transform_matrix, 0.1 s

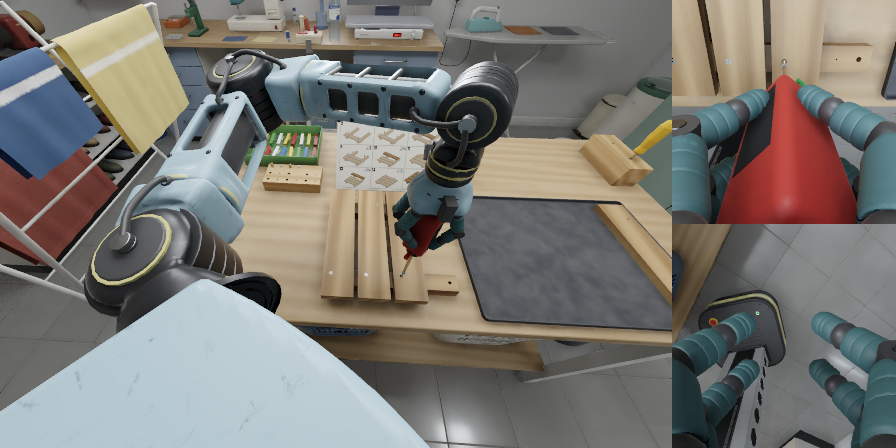R 387 -320 151, 1 1 -100, -20 -98 -1, 35, tips 18 -26 131, 19 26 131, -19 26 131, -19 -26 131. L 382 131 211, 0 -1 -100, 68 -74 1, 15, tips 22 15 129, 19 -16 130, -19 -15 129, -19 18 130. Base. Head 46 52. Camera 104 53 553, 43 45 -78, 72 -69 0
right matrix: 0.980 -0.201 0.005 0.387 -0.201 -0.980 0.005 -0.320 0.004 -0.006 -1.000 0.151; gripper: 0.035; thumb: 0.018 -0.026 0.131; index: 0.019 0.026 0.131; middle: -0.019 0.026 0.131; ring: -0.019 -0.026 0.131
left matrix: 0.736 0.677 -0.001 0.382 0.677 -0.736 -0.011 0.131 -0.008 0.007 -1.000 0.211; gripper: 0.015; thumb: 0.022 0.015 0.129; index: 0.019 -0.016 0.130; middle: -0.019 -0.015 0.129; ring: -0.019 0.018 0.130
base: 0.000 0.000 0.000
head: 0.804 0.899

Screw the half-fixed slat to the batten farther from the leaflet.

right matrix: 0.980 -0.201 0.004 0.388 -0.201 -0.980 0.004 -0.320 0.003 -0.005 -1.000 0.151; ring: -0.019 -0.026 0.132
left matrix: 0.736 0.677 -0.005 0.382 0.677 -0.736 -0.010 0.131 -0.011 0.004 -1.000 0.200; gripper: 0.001; thumb: 0.018 -0.015 0.110; index: 0.018 0.028 0.097; middle: -0.020 0.028 0.094; ring: -0.020 -0.028 0.096
head: 0.802 0.899
